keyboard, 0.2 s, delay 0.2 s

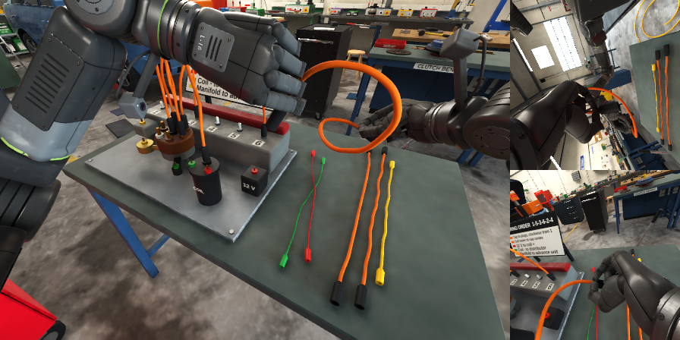R 215 219 395, -66 62 43, 55 1 84, 0, tips 18 38 108, 19 53 109, 7 45 62, -10 43 56, -22 42 51. L 54 107 276, 78 44 45, -50 0 87, 0, tips 18 -36 106, 20 -54 108, 7 -46 62, -10 -43 56, -22 -42 50. Base. Head 0 30. Camera 448, 0 64 77, 100 0 0

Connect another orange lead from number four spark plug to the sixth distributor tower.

R> a1 B 2 8 -0.2
